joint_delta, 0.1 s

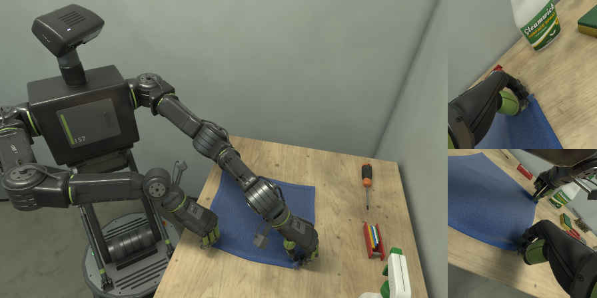R joints 91 -4 -95 66 -108 52 -145, 544 181 925, 1 2 -100, 73 69 3, 1, tips 17 42 122, 22 58 125, 4 58 125, -12 54 122, -28 56 109. L joints 77 18 -43 33 16 -74 50, 725 364 922, 2 5 -100, -72 -69 -5, 1, tips 16 -41 123, 23 -57 125, 6 -56 124, -10 -43 56, -22 -42 51. Torso joints 379. Camera 1014 -14 1655, -68 37 -63, 49 87 -1

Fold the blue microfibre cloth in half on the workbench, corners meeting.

R516499528497513530485499t501510496i499490497m500496498r500499500l500500500 L517507503524504465491499t501487495i499508497m500505498r500500500l501501501 T497
